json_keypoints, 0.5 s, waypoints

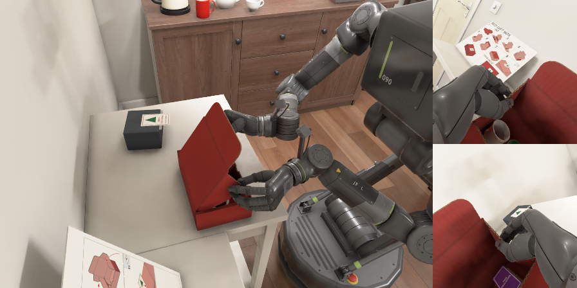R 579 -87 902, 92 33 -20, 37 -91 19, 0, tips 22 42 122, 20 56 124, 6 54 126, -12 47 119, -28 52 109. L 577 117 906, 92 -33 -19, -36 -91 -19, 0, tips 18 -38 123, 22 -53 126, 3 -49 125, -12 -48 120, -27 -49 109. Base. Camera 736 518 1444, -20 -71 -68, -96 27 0
{"right": {"points": [468.5, -126.8, 926.2, 575.3, -78.0, 899.9, 582.7, -96.2, 903.6], "thumb": [21.9, 41.7, 122.3], "index": [19.5, 55.9, 124.0], "middle": [5.5, 53.6, 126.0], "ring": [-12.0, 46.8, 119.1], "little": [-27.7, 52.0, 109.3]}, "left": {"points": [466.5, 157.1, 928.8, 573.7, 108.2, 904.1, 581.0, 126.5, 907.9], "thumb": [17.7, -38.0, 123.1], "index": [21.6, -52.8, 126.1], "middle": [3.2, -49.3, 124.8], "ring": [-11.9, -47.5, 119.7], "little": [-27.2, -48.8, 109.1]}, "base": [0.0, 0.0, 0.000]}

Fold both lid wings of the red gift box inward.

{"right": {"points": [463.3, -135.0, 901.6, 570.1, -82.3, 883.7, 577.8, -100.2, 888.1], "thumb": [18.9, 69.7, 107.3], "index": [19.6, 40.5, 117.2], "middle": [5.3, 40.0, 119.0], "ring": [-12.0, 46.9, 119.1]}, "left": {"points": [462.8, 163.4, 901.7, 569.9, 111.5, 883.6, 577.5, 129.4, 888.1], "thumb": [16.7, -67.0, 109.1], "index": [18.7, -24.8, 111.1], "middle": [4.8, -42.0, 120.4], "ring": [-11.9, -46.7, 119.6], "little": [-27.3, -48.7, 109.1]}, "base": [0.1, -0.1, 0.000]}
